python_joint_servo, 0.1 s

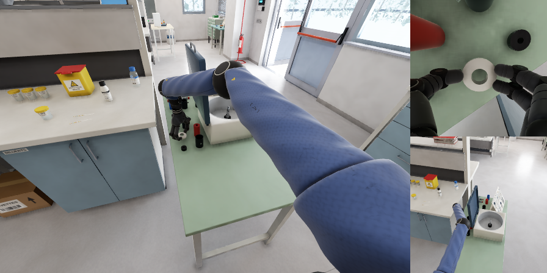R joints 94 -1 -128 46 -68 28 0, 991 -27 40, -4 -6 -100, -76 65 -1, 49, tips 0 -37 161, 15 35 162, -15 36 162. Torso joints 633. Base. Head -11 40. Camera 142 -19 738, 75 -15 -65, -19 -98 0
arm.servo_j([1.648, -0.009, -2.238, 0.803, -1.185, 0.495, 0.008])
arm.gripper.move(0.049)
arm.move_thumb(0.000, -0.037, 0.161)
arm.move_index(0.015, 0.035, 0.162)
arm.move_middle(-0.015, 0.036, 0.162)
torso.move(0.633)
base.move(0.000, 0.000, 0.000)
head.move(-0.192, 0.698)

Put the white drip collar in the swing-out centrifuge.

arm.servo_j([1.651, -0.009, -2.237, 0.804, -1.190, 0.498, 0.007])
arm.gripper.move(0.034)
arm.move_thumb(0.000, -0.033, 0.160)
arm.move_index(0.015, 0.033, 0.161)
arm.move_middle(-0.015, 0.032, 0.161)
head.move(-0.190, 0.698)
